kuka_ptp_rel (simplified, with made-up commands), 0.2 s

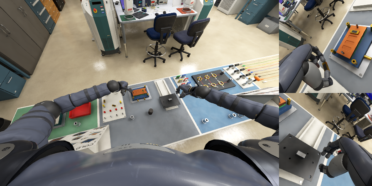R joints 38 67 -71 105 34 -36 47, 489 -318 98, 0 0 -100, 98 21 0, 23, tips 15 28 124, 24 66 126, 6 66 125, -10 40 66, -21 39 59. L joints 44 37 -74 98 25 -59 52, 527 114 90, -3 2 -100, -96 27 4, 15, tips 17 -26 107, 17 -66 108, 6 -45 63, -10 -42 56, -22 -42 51. Torso joints 888. Base. Head 0 59. Camera 119 -1 734, 52 0 -85, -1 -100 0

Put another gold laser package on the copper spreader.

R: PTP_REL {A1 0.05, A2 -0.05, A3 -0.03, A4 -0.14, A5 0.12, A6 0.06, A7 -0.11}
R: GRIP(23.0)
L: PTP_REL {A1 -0.33, A2 -7.32, A3 1.28, A4 -3.70, A5 -4.18, A6 -7.58, A7 6.87}
L: GRIP(0.0)
